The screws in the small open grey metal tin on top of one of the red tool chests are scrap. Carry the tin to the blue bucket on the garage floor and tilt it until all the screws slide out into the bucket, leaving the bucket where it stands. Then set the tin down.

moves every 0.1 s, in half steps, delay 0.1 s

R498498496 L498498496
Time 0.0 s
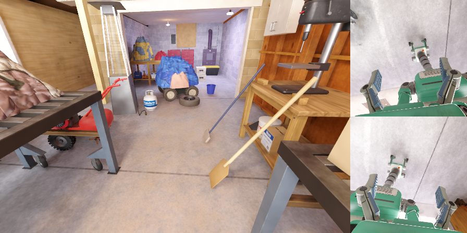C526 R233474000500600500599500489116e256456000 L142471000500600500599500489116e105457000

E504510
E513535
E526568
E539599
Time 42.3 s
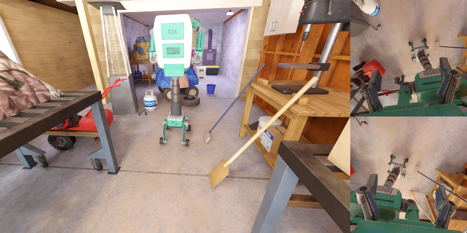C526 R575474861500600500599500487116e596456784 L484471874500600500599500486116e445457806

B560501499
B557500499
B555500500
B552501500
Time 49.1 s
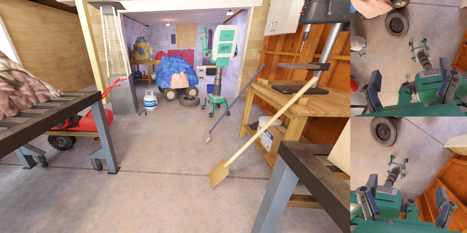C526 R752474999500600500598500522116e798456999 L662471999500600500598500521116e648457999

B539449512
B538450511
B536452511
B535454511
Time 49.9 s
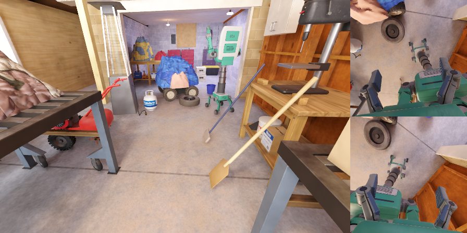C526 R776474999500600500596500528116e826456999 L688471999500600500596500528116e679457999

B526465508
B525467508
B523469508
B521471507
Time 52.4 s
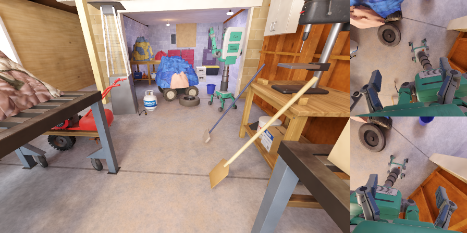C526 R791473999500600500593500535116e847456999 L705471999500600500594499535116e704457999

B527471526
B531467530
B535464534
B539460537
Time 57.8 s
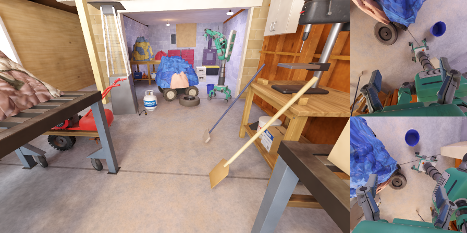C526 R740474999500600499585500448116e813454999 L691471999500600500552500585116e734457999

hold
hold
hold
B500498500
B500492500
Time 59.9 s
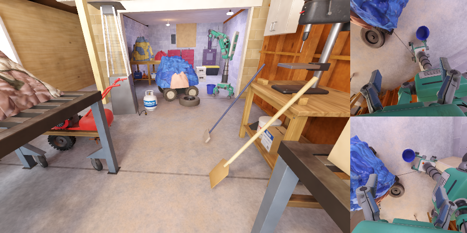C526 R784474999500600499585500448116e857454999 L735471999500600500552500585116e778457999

B501454500
B500462500
B500469500
B500478500
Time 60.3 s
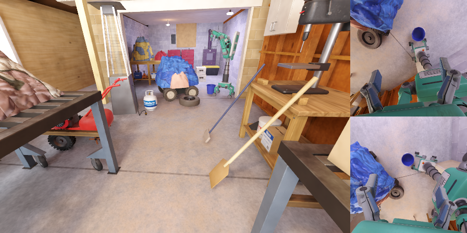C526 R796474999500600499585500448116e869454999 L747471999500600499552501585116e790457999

B500487500
hold
hold
hold
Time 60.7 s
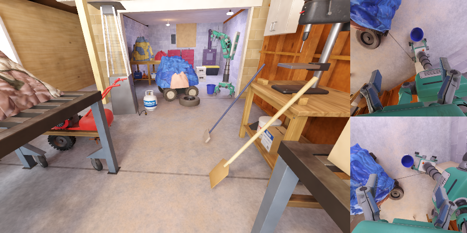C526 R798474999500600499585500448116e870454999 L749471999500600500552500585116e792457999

hold
hold
hold
R507498503 L507496503
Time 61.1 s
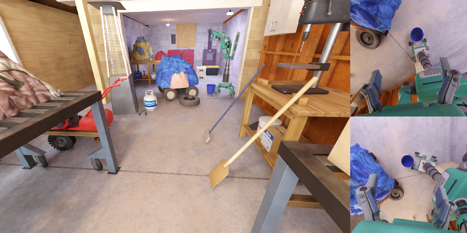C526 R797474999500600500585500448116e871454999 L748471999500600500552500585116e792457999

B500495500
B500486500
B499476500
L510496513 B499467500
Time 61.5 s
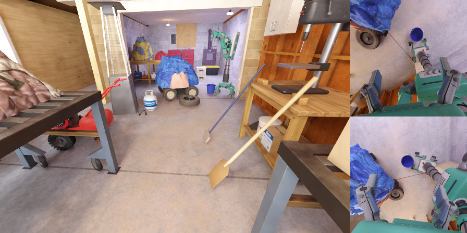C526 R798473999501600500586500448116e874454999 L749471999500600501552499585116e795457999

B499458500
B498451500
B498445500
B498440500
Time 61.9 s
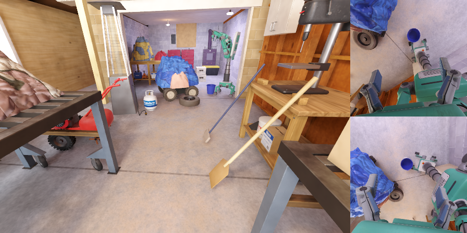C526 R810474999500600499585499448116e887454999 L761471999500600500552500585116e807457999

B498436500
B498434500
B498432500
B498431500
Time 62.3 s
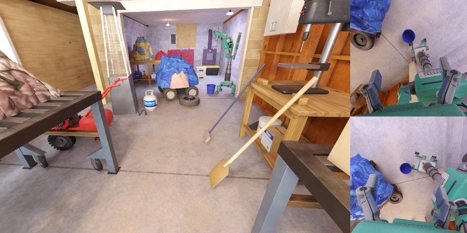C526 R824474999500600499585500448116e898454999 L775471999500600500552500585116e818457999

B498432500
B498433500
R502498499 B498437500
B498442500
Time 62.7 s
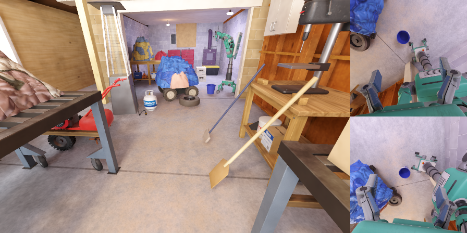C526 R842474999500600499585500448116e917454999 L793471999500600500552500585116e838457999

B498448500
B498453500
B499461500
B499470500
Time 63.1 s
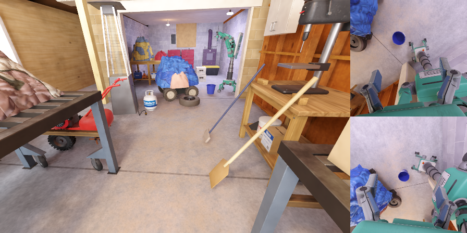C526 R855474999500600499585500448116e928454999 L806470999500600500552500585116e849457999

B500479500
B500488500
hold
B502500499
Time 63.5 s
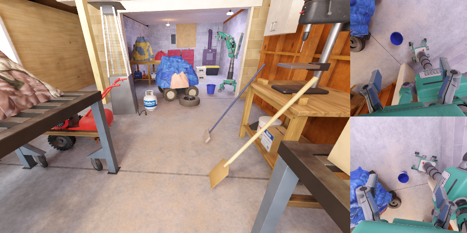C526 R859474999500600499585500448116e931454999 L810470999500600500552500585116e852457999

B506500499
B509500499
B513500498
B516499497
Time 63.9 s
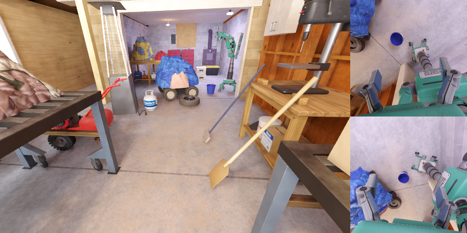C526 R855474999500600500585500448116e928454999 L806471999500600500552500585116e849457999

B520499496
B523500496
B526501496
B529501495
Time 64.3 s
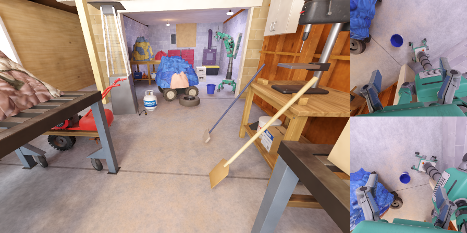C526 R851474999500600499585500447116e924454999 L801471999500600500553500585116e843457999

B533501494
B536501494
B539500494
B542500493
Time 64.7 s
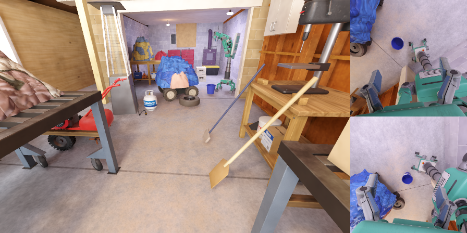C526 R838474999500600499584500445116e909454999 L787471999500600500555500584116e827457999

B544500492
B547500492
B550500491
B553500491
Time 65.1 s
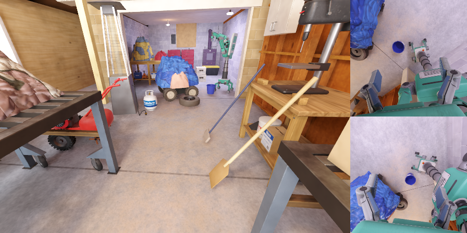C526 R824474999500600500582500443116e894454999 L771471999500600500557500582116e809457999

B555500491
B558500490
L503498500 B559501489
B562501489
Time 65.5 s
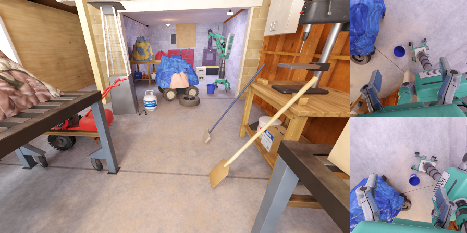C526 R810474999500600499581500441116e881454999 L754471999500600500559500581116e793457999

B564500489
B565500489
B567500489
B569500488
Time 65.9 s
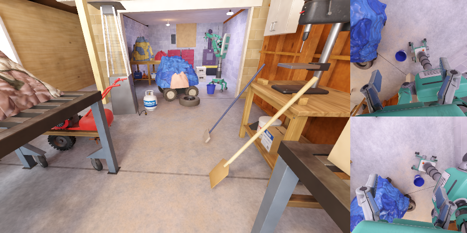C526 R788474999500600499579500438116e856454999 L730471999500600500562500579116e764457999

B571500488
B572500488
B573500488
B573500487
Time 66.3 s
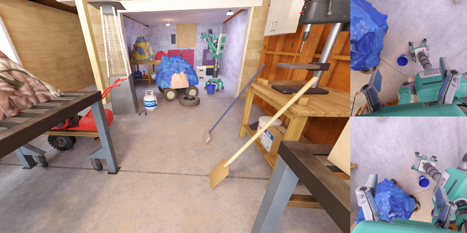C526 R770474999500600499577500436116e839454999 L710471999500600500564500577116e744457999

B575500487
B575500487
B576500487
B576500487
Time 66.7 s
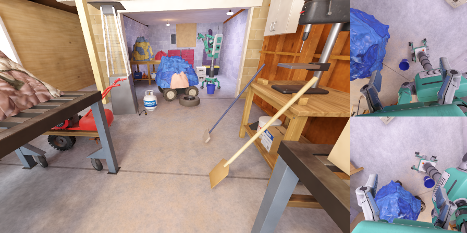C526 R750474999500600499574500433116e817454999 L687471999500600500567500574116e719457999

B576500487
B576500487
B576500487
B576500487
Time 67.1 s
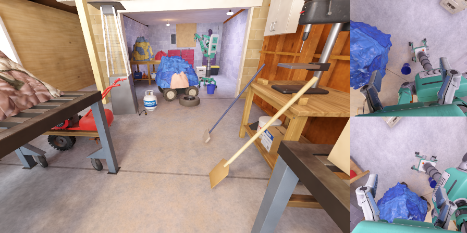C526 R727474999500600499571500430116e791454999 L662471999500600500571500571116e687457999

B577500487
B576500487
B575500487
B573500487
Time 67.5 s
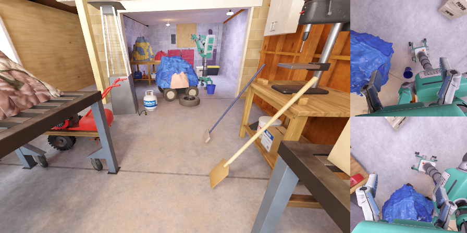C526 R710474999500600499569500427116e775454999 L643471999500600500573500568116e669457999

B573500487
B572500488
B570501488
B569501488
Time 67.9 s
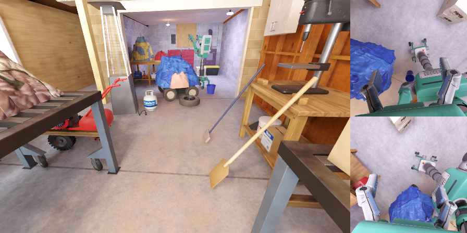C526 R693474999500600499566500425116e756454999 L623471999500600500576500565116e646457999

B567500488
B566500489
B564500489
B562500489
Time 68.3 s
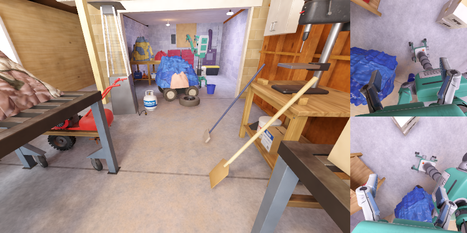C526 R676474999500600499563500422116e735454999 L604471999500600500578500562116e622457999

B560500490
B557500491
B555500491
B553500491
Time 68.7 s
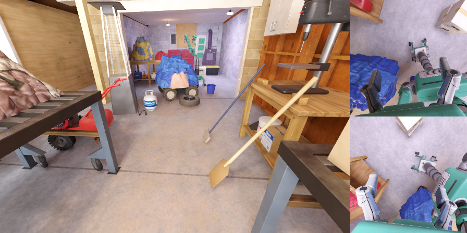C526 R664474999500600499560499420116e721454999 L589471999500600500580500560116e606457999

B550501491
B547500491
B545500492
B542500493
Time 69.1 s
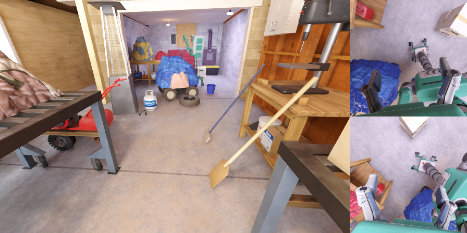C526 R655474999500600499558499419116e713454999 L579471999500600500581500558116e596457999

B539501494
B536500494
B533500494
B529500495
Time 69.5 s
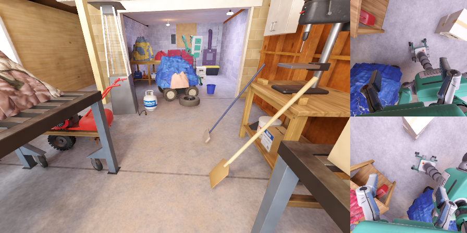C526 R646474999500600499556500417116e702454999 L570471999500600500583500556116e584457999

B526500495
B523500496
B520501497
B516501497
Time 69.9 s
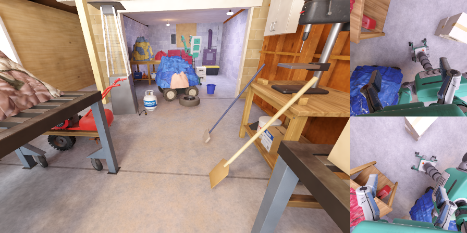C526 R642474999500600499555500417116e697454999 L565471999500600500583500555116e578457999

B513500498
B510500498
B506500499
hold
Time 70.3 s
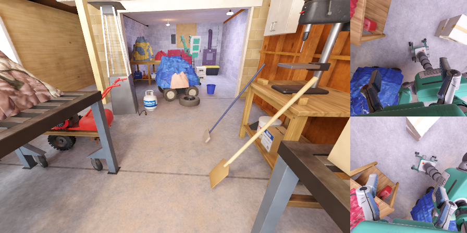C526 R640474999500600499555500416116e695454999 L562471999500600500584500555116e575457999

B502500500
B504500499
B508500498
B511500497
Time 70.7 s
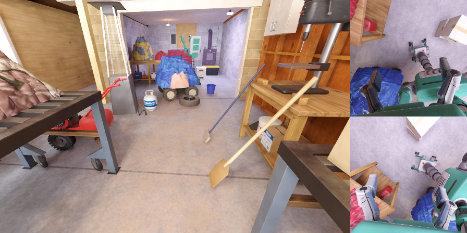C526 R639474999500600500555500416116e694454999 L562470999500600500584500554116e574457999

B515500496
B518500496
B521500495
B524500494
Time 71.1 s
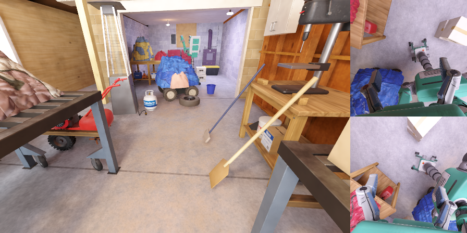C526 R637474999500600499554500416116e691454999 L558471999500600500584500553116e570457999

B528499493
B531499492
B534500492
B537500491
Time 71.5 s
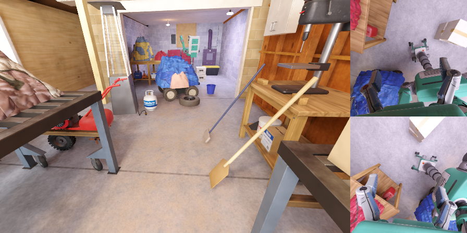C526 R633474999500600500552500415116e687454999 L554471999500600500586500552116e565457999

B541499490
B543499489
B546500489
B549500488
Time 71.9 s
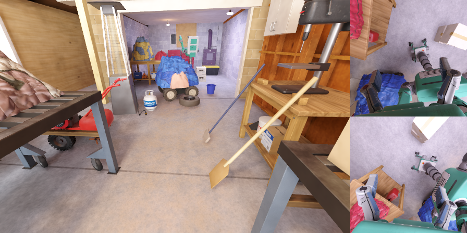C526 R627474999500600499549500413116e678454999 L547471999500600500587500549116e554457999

B552499488
B553499487
B556499486
B559499485
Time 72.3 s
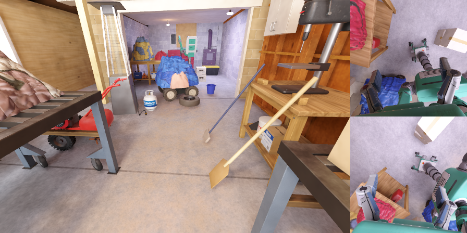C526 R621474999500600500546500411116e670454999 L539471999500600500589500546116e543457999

B561499485
B563499485
B564499485
B566499484
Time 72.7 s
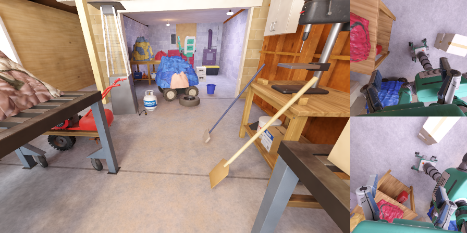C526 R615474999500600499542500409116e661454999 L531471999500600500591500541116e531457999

B568498483
B570498483
B571499483
B572499482
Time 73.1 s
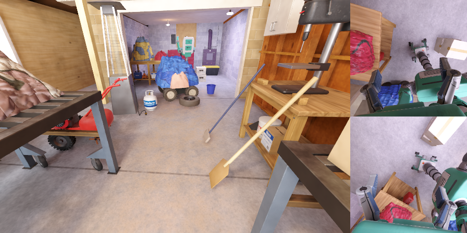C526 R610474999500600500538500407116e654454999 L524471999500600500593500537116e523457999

B573498481
B575498482
B576499482
B576499481
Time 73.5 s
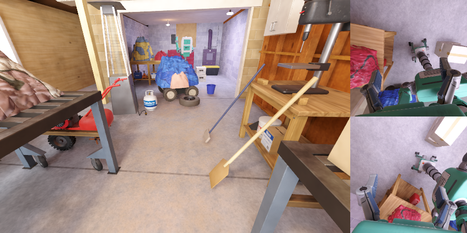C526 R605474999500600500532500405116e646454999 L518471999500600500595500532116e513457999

B576498481
B576498482
B576498481
B576499481
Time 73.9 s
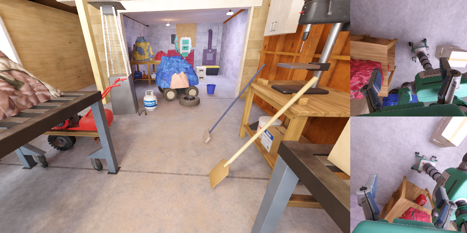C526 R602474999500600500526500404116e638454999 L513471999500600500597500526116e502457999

B576499481
B576499482
B576498482
B576498481
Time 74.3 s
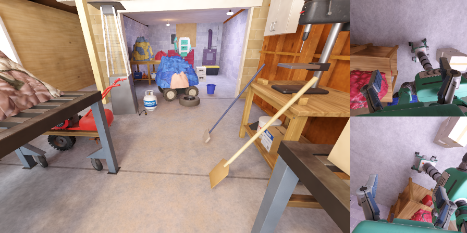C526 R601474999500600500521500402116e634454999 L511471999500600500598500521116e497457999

B574498481
B573498482
B572499483
B571499483
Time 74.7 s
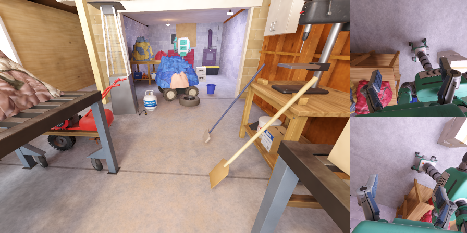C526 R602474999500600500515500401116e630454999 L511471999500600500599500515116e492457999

B570499483
B569499483
B566499483
B564499484
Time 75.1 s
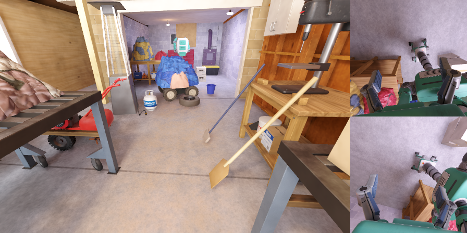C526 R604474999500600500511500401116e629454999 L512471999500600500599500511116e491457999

B563499485
B561499485
B558498486
B556499486
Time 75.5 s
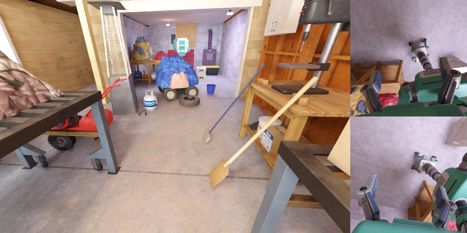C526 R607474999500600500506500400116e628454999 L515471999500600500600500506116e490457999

B554499487
B551499488
B549499488
B546500488
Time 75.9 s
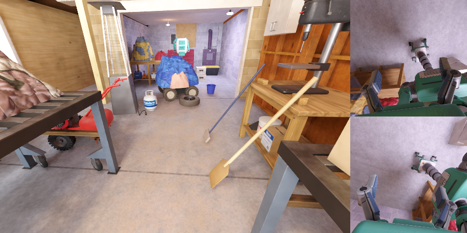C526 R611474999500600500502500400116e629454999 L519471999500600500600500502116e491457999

B543500489
B540499490
B537499491
B534500492
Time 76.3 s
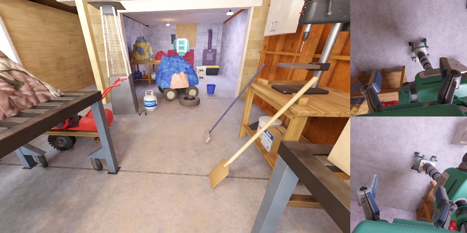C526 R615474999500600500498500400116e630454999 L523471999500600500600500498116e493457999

B531500493
B528500493
B524500494
B521500495
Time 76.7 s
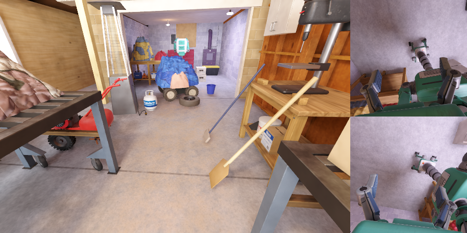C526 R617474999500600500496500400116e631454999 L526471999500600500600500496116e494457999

B518500496
B514500496
B511500497
B508499498
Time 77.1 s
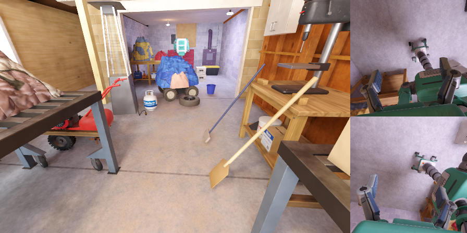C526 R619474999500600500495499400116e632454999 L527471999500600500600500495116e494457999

hold
hold
hold
hold
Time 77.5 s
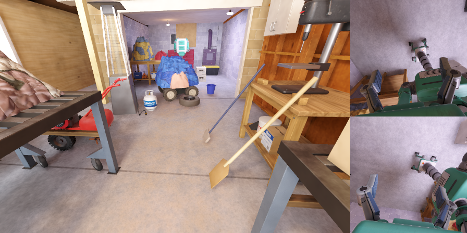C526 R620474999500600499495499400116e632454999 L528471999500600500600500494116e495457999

hold
hold
B501500500
B503499500
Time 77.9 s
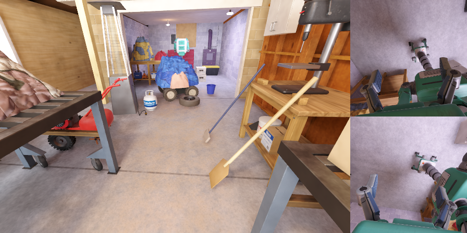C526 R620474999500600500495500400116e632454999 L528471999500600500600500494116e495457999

B506499500
B510498500
B514498501
L502498500 B518497501
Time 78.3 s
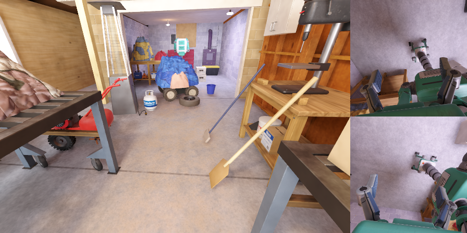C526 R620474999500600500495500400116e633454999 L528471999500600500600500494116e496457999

B522497500
B525496500
B528495501
B532495501
